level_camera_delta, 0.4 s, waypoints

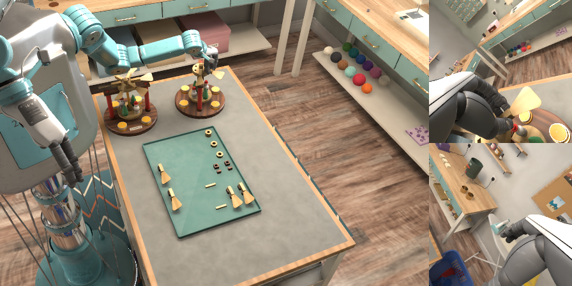R -266 593 500, 0 100 0, 71 0 -71, 96, tips 15 -12 123, 21 106 124, 4 106 125. L 27 1011 1359, 4 100 5, -50 6 -87, 8, tips 15 -35 124, 24 -58 126, 6 -58 125. Base. Camera 1208, 3 73 68, 100 -4 0

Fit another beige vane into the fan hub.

R500500500 L495500492500523501492t499493498i500503499m501504499 B500500500
